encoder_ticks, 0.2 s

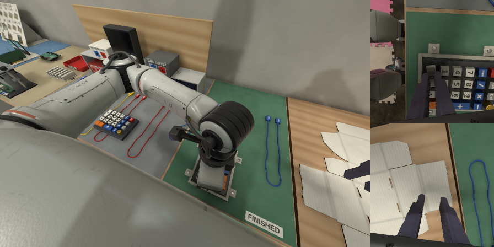R joints 96 71 -85 114 96 -99 -116, 398 -335 127, 0 0 -100, 34 94 0, 30. L joints 82 17 -86 128 -95 96 32, 264 25 51, 0 0 -100, 98 21 0, 10. Torso joints 296. Base. Head 25 52. Camera 138 32 458, 56 26 -79, 42 -91 0
3140,2851,1086,3348,3142,920,727,30,2980,2236,1069,3500,966,3143,2417,10,296,0,0,2048,2334,2639

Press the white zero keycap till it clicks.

3140,2852,1086,3348,3142,920,727,30,2980,2236,1069,3500,966,3143,2417,8,296,0,0,2048,2333,2639
